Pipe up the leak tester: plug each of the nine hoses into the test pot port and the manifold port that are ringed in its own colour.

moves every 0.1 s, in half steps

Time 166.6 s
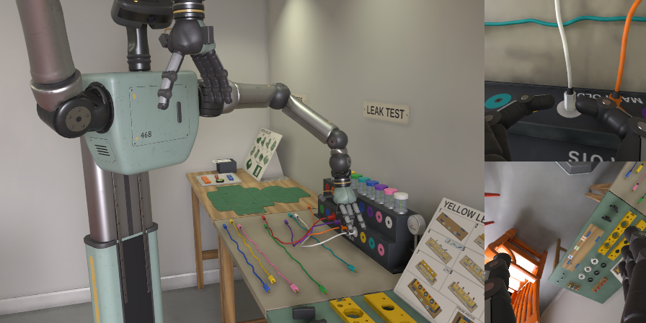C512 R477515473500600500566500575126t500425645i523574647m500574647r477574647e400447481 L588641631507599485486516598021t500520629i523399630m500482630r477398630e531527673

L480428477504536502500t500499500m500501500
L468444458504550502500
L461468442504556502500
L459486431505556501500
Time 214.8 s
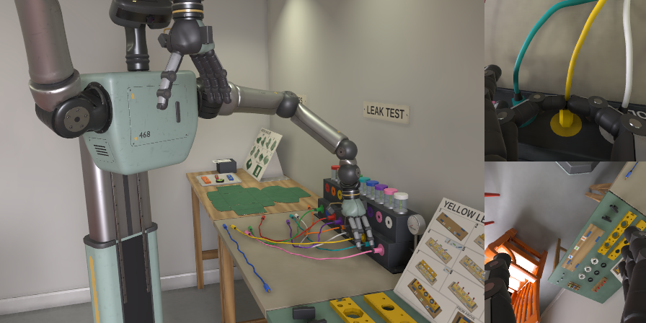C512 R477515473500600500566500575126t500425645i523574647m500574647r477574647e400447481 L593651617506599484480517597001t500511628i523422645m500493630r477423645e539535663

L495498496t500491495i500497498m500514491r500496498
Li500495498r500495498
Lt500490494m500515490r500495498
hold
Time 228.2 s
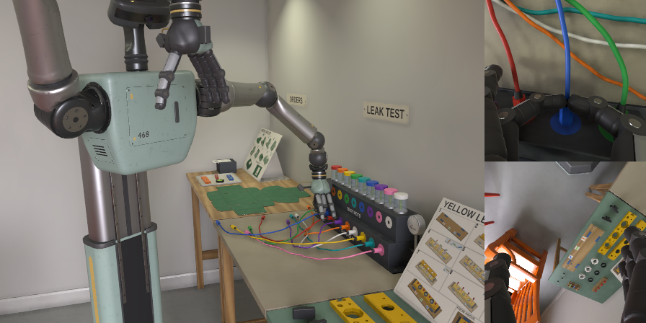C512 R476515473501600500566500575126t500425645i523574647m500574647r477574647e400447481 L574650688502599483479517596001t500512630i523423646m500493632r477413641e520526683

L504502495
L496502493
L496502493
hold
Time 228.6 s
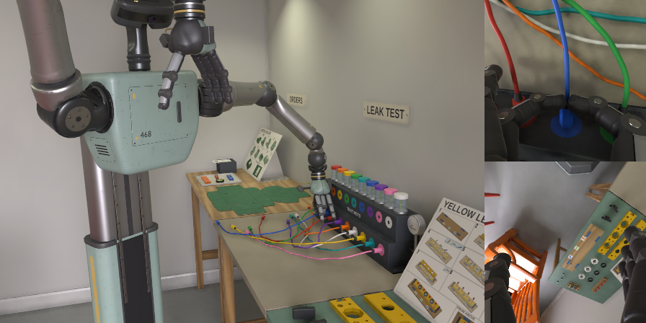C512 R477516473500600500566500575126t500425645i523574647m500574647r477574647e401447481 L574651687503598483480517596000t500512629i523423646m500494631r477413641e519525684

Lt500488492i500499499m500519487r500498499
Lt500490494i500496498m500515490r500497498
Lt500491495i500495497m500513492r500496497
L498498497t500495497i500491495m500507495r500495496
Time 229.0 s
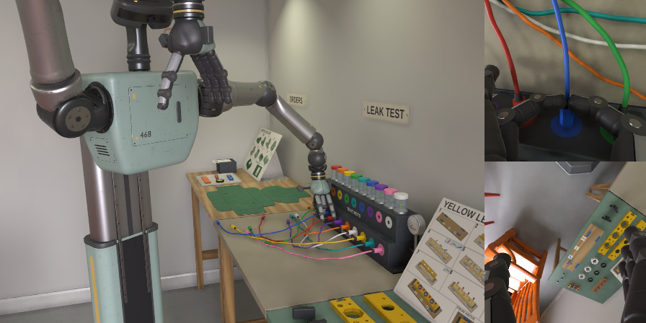C512 R477516473500600500566500575126t500425645i523574647m500574647r477574647e400447481 L574651687503598483480518596001t500512629i523419644m500494631r477410639e519525684

L499498498500500500500t500502499i500486492m500497498r500494495
L499498498t500507499i500482488m500490499r500491493
L499494498t500507500i500484489m500489500r500490492
L497480499t500507501
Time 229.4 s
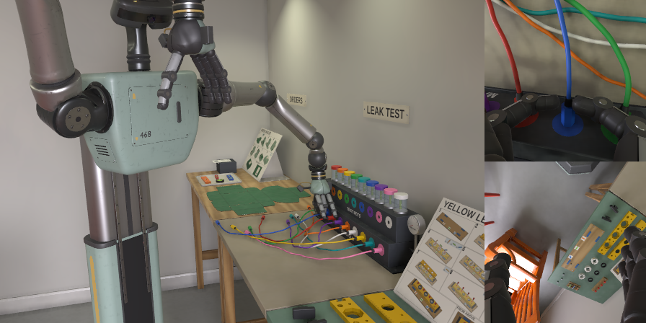C512 R477516473500600500566500575126t500425645i523574647m500574647r477574647e400447481 L574650687503598483480518596015t500517629i523400631m500485630r477400632e519525684

L494462501t500505500i500495496
L491440496t500503500m500499500r500498498
L489424481t500501500
L487426447t500499500
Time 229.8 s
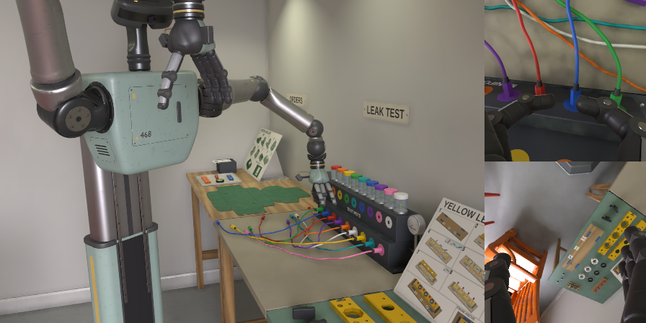C512 R477515473500600500566500575126t500425645i523574647m500574647r477574647e400447481 L573637684503598483480517596021t500521629i523397629m500482631r477398629e511520688

L485438411500502500500
L488458389501508502500
L490472381503512501500e510506494
L489478374503516501500e520512491
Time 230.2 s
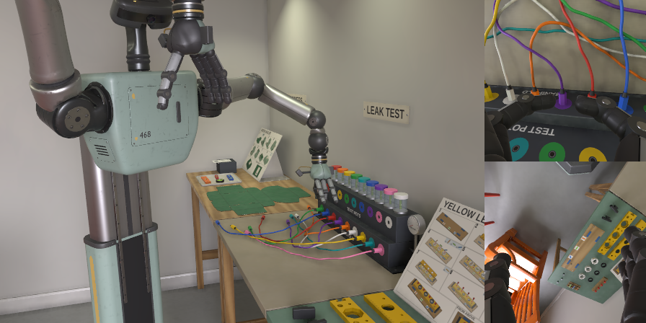C512 R477516473500600500566500575126t500425645i523574647m500574647r477574647e400447481 L571628659502599484486516598020t500520629i523397629m500482631r477398629e508518690

L488478377503518501500e532510483
L487478380503518501500e541514478
L485476376503518501500
L486474378503518501500
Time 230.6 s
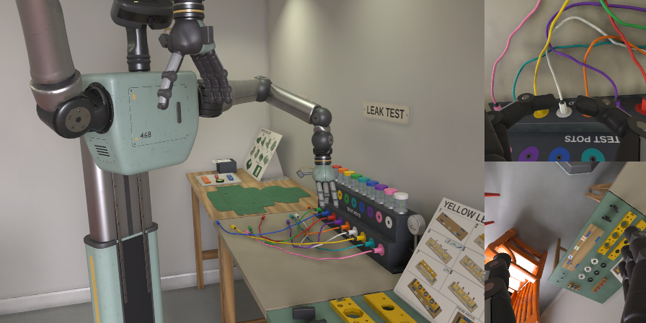C512 R477515473500600500566500575126t500425645i523574647m500574647r477574647e400447481 L568623632500599487500513599019t500520629i523397629m500482631r477398629e516521685

L485476376503520501500
L482476378504518500500
L477472379504518500500
L471468380502518499500
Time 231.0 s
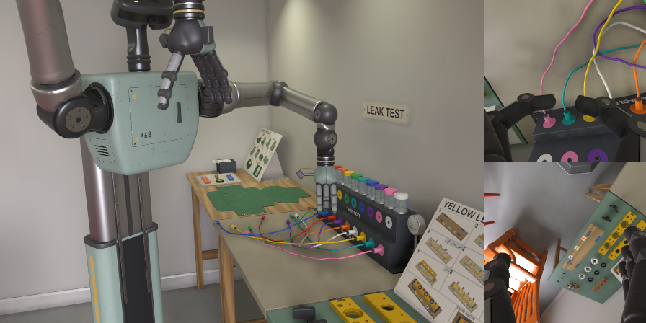C512 R477516473500600500566500575126t500425645i523574647m500574647r477574647e400447481 L565618605498600490514510598019t500520629i523397629m500482631r477398629e530524674

L466466383502518499500
L460462384504520500500
L456460389504518500500e566502408
L451458390503518498500e560484402
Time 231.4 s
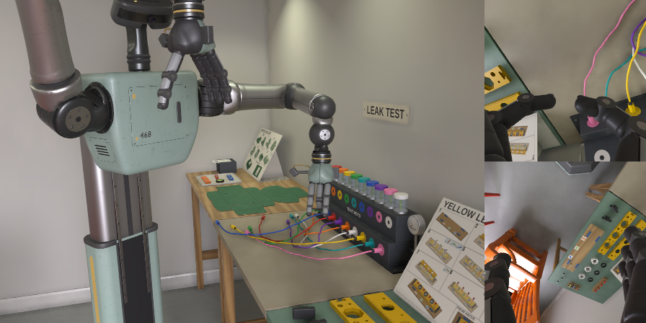C512 R477515473500600500566500575126t500425645i523574647m500574647r477574647e400447481 L556610580498600493528507596019t500520629i523397629m500482631r477398629e544527657

Re504500500 L447456394503518498500e554462394
L440454398504518500500e547444391
L435448401503518498500e534426385
L431446406503520498500e519410379
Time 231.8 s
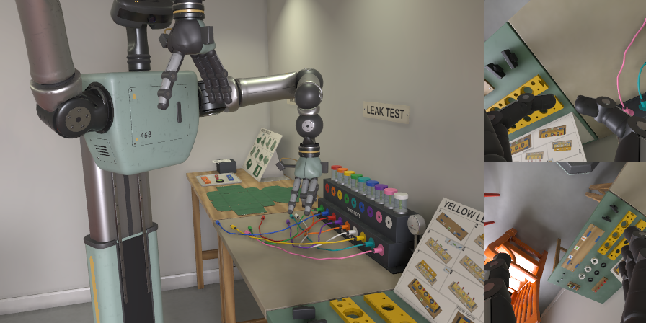C512 R477516473500600500566500575126t500425645i523574647m500574647r477574647e400447481 L543600557499600496542504591019t500520629i523397629m500482631r477398629e554515633

L427446411503520498500e503396382
L424446415502518499500e484392382
L424446419502518499500e474412390
L431452430502516499500e475444406
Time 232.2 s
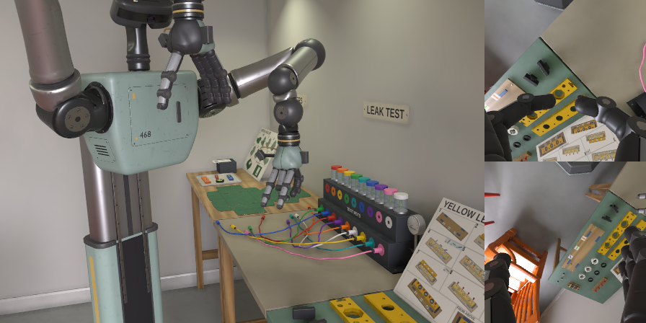C512 R477516473500600500566500575126t500425645i523574647m500574647r477574647e400447481 L528588539500600499554501584019t500520629i523397629m500482631r477398629e552493607

L439460441503512501500e472456421
L457468455501508502500e471458443
L473480474500504500500e480472466
L484490489
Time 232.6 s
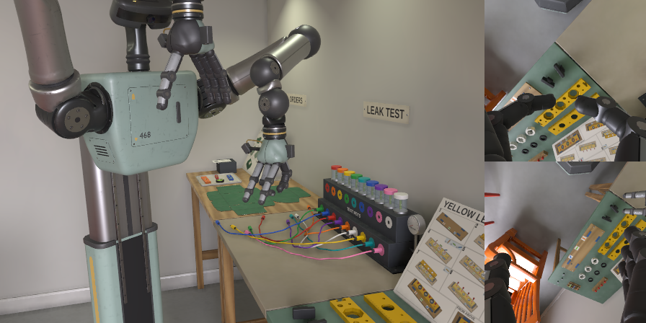C512 R477516472500600500566500575126t500425645i523574647m500574647r477574647e400447481 L520583530500600500558500581019t500520629i523397629m500482631r477398629e546484594

L495496499
hold
hold
hold
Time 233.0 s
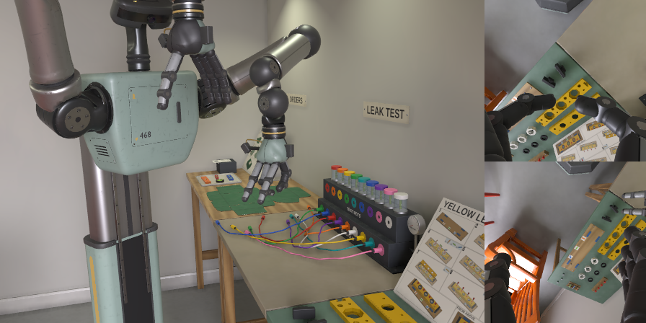C512 R477516473500600500566500575126t500425645i523574647m500574647r477574647e400447481 L520582530500600500558500581019t500520629i523397629m500482631r477398629e546484594

hold
hold
L499500503
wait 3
Ri500502499r500502499
Ri500510496r500510496
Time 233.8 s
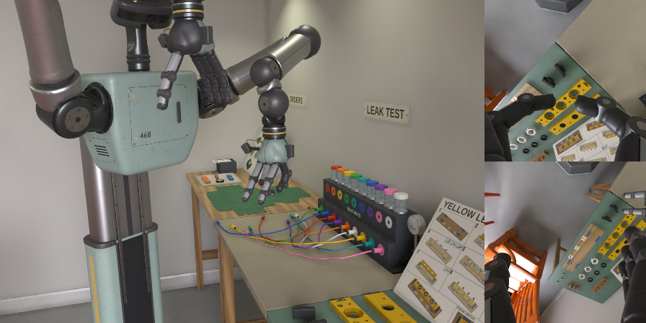C512 R477516473500600500566500575126t500425645i523574647m500574647r477574647e400447481 L520583530500600500558500581019t500520629i523397629m500482631r477398629e546484594

Ri500517491r500517491
Ri500516491r500516491
Ri500516490r500516490
Ri500515489r500515489
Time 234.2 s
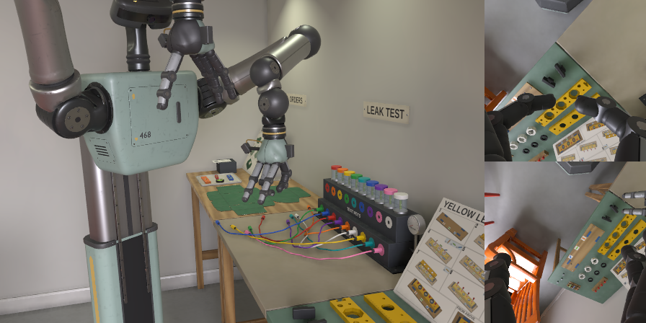C512 R477516473500600500566500575126t500425645i523592637m500574647r477592637e400447481 L520583530500600500558500581019t500520629i523397629m500482631r477398629e546484594

hold
hold
hold
B500500501
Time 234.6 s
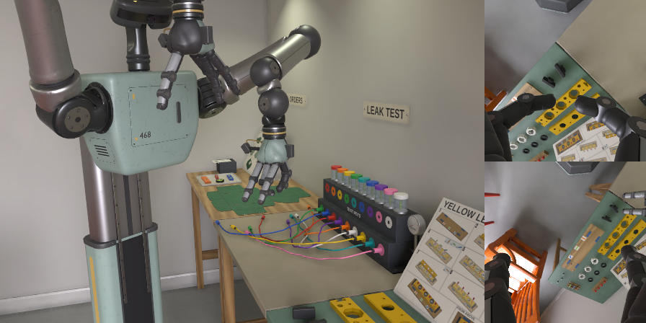C512 R477516473500600500566500575126t500424645i523602629m500574647r477602629e400447481 L520583530500600500558500581019t500520629i523397629m500482631r477398629e546484594

B500501505
B500502511
B500504517
B500505522
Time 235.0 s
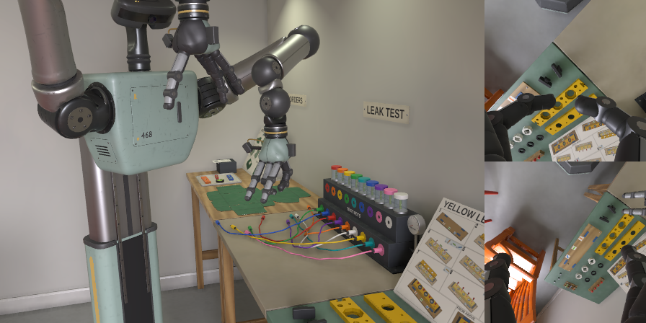C512 R480516475501600500563500577126t500424645i523602629m500574647r477602629e403447481 L522583534500600500556500583019t500520629i523397629m500482631r477398629e546484599

B500506527
B499507533
B499508538
B499508543
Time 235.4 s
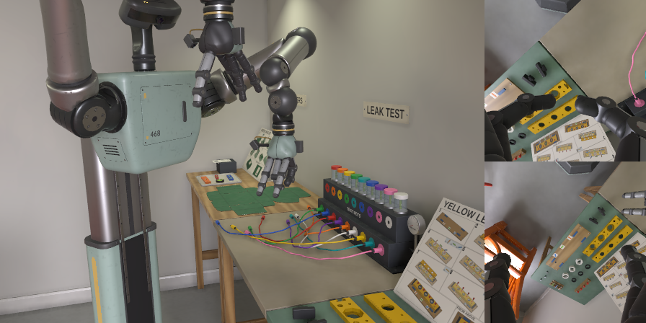C512 R492516484500600500555500583126t500424645i523602629m500574647r477602629e415447483 L527583547500600500547500588019t500520629i523397629m500482631r477398629e545484614

B499509548
B499511552
B499512556
B499512560
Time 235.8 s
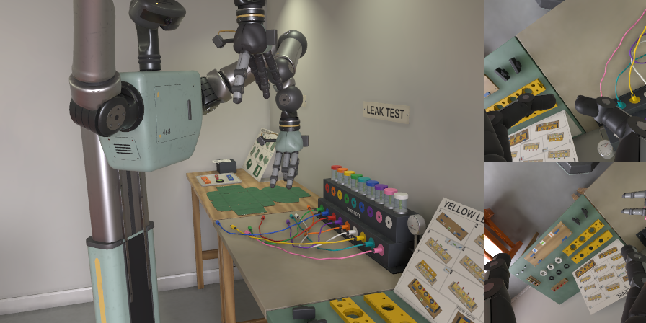C512 R509516501501600500541500591126t500424645i523602629m500574647r477602629e433447487 L534583568500600500533500595019t500520629i523397629m500482631r477398629e541484637

B499513564
B499514568
B499515571
B498515576
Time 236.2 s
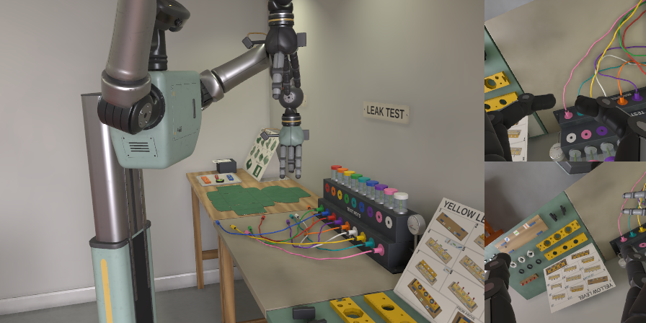C512 R527516526500600500522500598126t500424645i523602629m500574647r477602629e455447497 L537583598500600500512500599019t500520629i523397629m500482631r477398629e530484667

B498516577
B498516578
B498516579
B498517584
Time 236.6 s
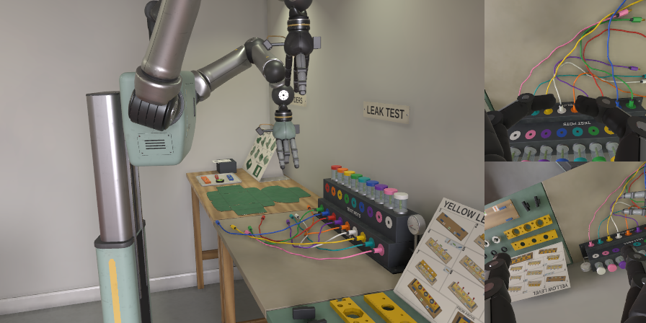C512 R540516560500600500498500600126t500424645i523602629m500574647r477602629e477447515 L533583632500600500488500599019t500520629i523397629m500482631r477398629e509484697

B498517584
B498517583
B498517584
B498517583
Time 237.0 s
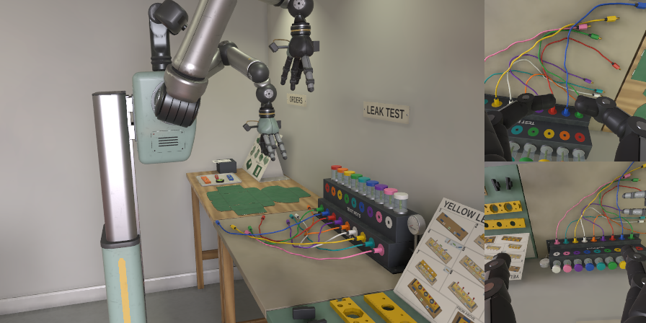C512 R545516599500600500472500596126t500424645i523602629m500574647r477602629e495447538 L519583666500600500463500593019t500520629i523397629m500482631r477398629e480484722

B498518585
B498517583
B498517583
B498516580
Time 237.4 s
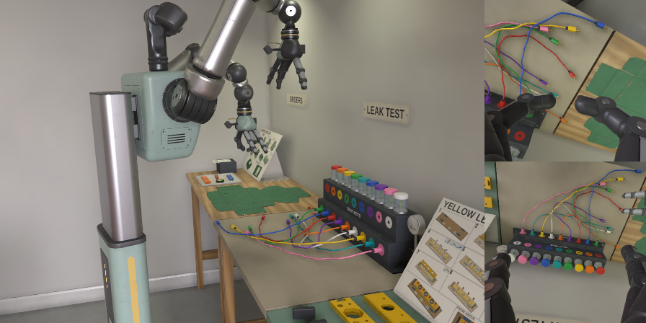C512 R539516637500600500448500586126t500424645i523602629m500574647r477602629e507447566 L498583695500600500440500580019t500520629i523397629m500482631r477398629e445484740

B498516579
B498515575
B499515572
B499515571
